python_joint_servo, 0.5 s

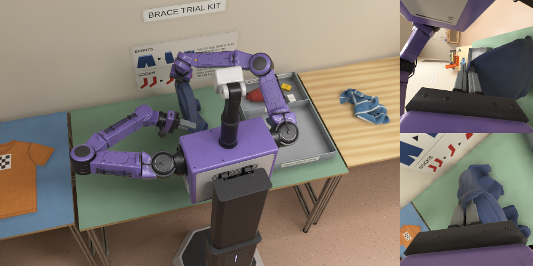R joints 120 4 62 77 89 75 72, 582 43 323, 33 5 -94, -42 -88 -20, 8. L joints 115 76 57 137 -3 -56 17, 288 65 348, -31 -90 -31, 11 29 -95, 7. Torso joints 836. Base. Camera -767 381 1770, 57 -19 -80, -30 -95 1
right.servo_j([2.103, 0.068, 1.076, 1.339, 1.545, 1.314, 1.261])
right.gripper.move(0.008)
left.servo_j([2.006, 1.324, 0.987, 2.397, -0.051, -0.984, 0.293])
left.gripper.move(0.007)
torso.move(0.836)
base.move(0.000, 0.000, 0.000)

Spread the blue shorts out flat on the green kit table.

right.servo_j([2.077, 0.039, 1.072, 1.331, 1.522, 1.278, 1.326])
right.gripper.move(0.009)
left.servo_j([1.980, 1.350, 0.959, 2.375, -0.046, -1.048, 0.260])
left.gripper.move(0.004)
